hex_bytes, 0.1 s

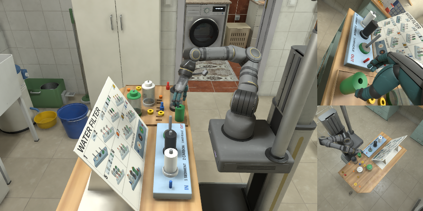R 98 577 915, 0 100 0, -56 0 -83, 54, tips 13 6 104, 20 73 105, 6 73 105. Base. Camera 684, 0 55 84, 100 0 0

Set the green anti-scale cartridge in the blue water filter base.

800800800800800800530800800800800800800800800800800800800
